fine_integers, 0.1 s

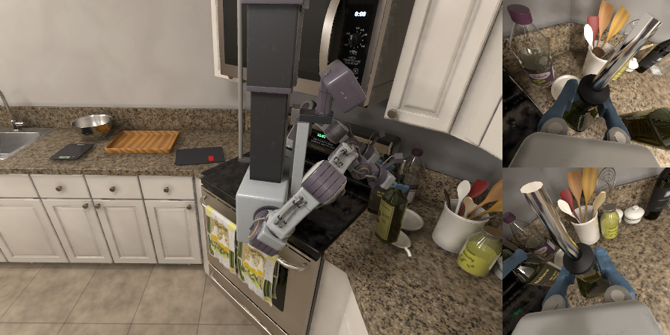R 444 22 303, 86 28 -42, 31 -95 1, 23. L 445 191 288, 90 5 -43, 6 -100 0, 25. Base. Camera 112 -821 794, -18 85 -50, 98 21 1
44400,2154,30299,-24855,-3995,-15893,2315,44498,19113,28779,-26288,-720,-16584,2461,0,0,0

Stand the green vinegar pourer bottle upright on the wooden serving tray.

44349,2164,30490,-24835,-3993,-15920,27,44463,19128,28976,-26257,-721,-16619,0,-5314,-648,417
